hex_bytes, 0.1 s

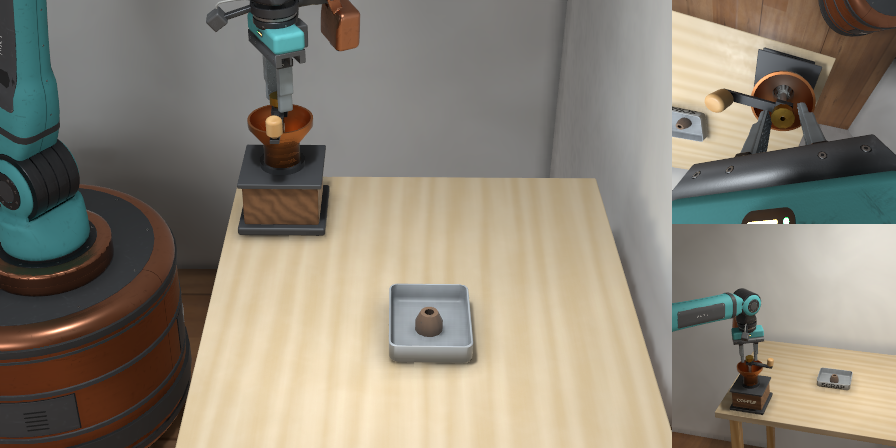R -100 732 1492, 0 100 0, -42 0 91, 38. Camera 939, -1 54 84, 100 2 0

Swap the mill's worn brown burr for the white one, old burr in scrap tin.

8027FC7FE804800553A78
